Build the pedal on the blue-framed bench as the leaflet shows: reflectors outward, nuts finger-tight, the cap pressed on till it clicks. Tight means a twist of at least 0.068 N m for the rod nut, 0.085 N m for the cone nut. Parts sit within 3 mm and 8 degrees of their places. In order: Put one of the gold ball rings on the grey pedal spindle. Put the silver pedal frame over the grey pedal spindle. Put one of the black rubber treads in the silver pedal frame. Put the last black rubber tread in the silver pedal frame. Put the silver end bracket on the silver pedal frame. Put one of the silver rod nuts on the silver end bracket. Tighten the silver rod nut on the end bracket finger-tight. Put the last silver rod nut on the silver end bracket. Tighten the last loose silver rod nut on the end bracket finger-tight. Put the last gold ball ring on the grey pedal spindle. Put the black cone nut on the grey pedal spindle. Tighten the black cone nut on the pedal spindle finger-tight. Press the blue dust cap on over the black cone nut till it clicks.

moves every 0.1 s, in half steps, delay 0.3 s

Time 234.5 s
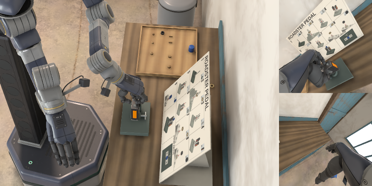C552 R452805433500600500536500407096t515488623i521606624m504606625r487607622l472604602e429821489 L499849506500600500400500505006t517468607i518437608m506456574r490460566l478461559e466813585

L491498484i500503499
L489500489i500504499
L496500492
L504498496i501506498
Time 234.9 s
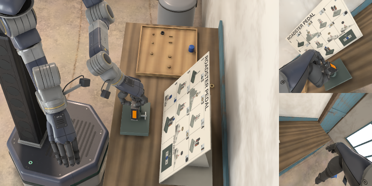C552 R452805433500600500536500407096t515488623i521606624m504606625r487607622l472604602e429821489 L499849503500600500400500505007t517468607i517435609m506456574r490460566l478461559e466811582

L520498499
L532500504i500500499
L525500509i500498501
L513498511e513500509
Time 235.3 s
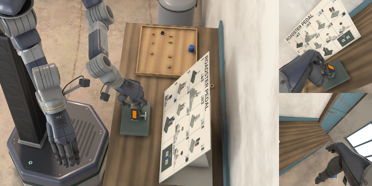C552 R452805433500600500536500407096t515488623i521606624m504606625r487607622l472604602e429821489 L499850501500600500400500505005t517468607i518439608m506456574r490460566l478461559e466810581

L503498516
L501500518
L501500520t497499499
L503500524
